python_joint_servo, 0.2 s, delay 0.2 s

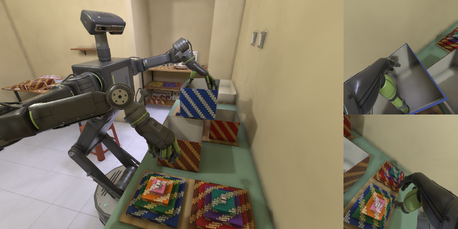R joints 101 84 -90 115 -104 69 -146, 454 -383 238, -1 0 -100, 100 0 -1, 38, tips 15 20 124, 24 74 126, 6 73 125, -10 40 66, -22 39 60. L joints 103 24 -78 99 69 -92 69, 517 37 325, 1 0 -100, -100 5 -1, 96, tips 4 20 118, 21 -106 124, 3 -134 117, -13 -107 122, -28 -104 102. Torso joints 413. Base. Camera 574 -729 581, -22 85 -47, 97 25 0
right.servo_j([1.770, 1.463, -1.567, 2.011, -1.809, 1.199, -2.549])
right.gripper.move(0.038)
right.move_thumb(0.015, 0.020, 0.124)
right.move_index(0.024, 0.074, 0.126)
right.move_middle(0.006, 0.073, 0.125)
right.move_ring(-0.010, 0.040, 0.066)
right.move_little(-0.022, 0.039, 0.060)
left.servo_j([1.796, 0.420, -1.370, 1.719, 1.196, -1.610, 1.211])
left.gripper.move(0.096)
left.move_thumb(0.004, 0.020, 0.118)
left.move_index(0.021, -0.106, 0.124)
left.move_middle(0.003, -0.134, 0.117)
left.move_ring(-0.013, -0.107, 0.122)
left.move_little(-0.028, -0.104, 0.102)
torso.move(0.413)
base.move(0.000, 0.000, 0.000)

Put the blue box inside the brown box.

right.servo_j([1.769, 1.463, -1.568, 2.013, -1.811, 1.198, -2.546])
right.move_thumb(0.015, 0.021, 0.124)
right.move_index(0.024, 0.074, 0.125)
right.move_ring(-0.010, 0.041, 0.066)
right.move_little(-0.021, 0.039, 0.060)
left.servo_j([1.845, 0.175, -1.374, 1.653, 1.210, -1.685, 1.378])
left.move_thumb(0.004, 0.030, 0.112)
left.move_middle(0.003, -0.145, 0.109)
